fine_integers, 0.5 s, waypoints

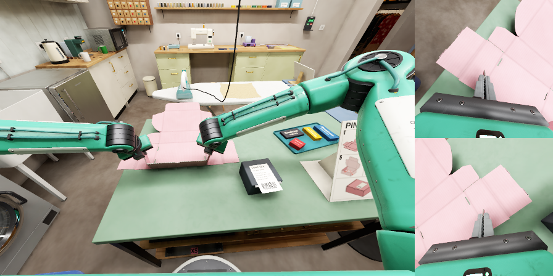R 571 -25 74, 50 -4 -87, -34 -93 -16, 2. L 547 274 75, 50 11 -86, 46 -87 15, 2. Base. Head -1 41. Camera 139 1 523, 75 -1 -66, -1 -100 0
57128,-2464,7409,-29161,5843,-7934,231,54734,27449,7492,29041,7883,8229,237,0,0,0,-94,7229

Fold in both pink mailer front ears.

56361,3720,7154,-29260,-9845,-8168,2,54875,21161,7372,30225,-7865,8364,0,5,-3,1,-94,7230
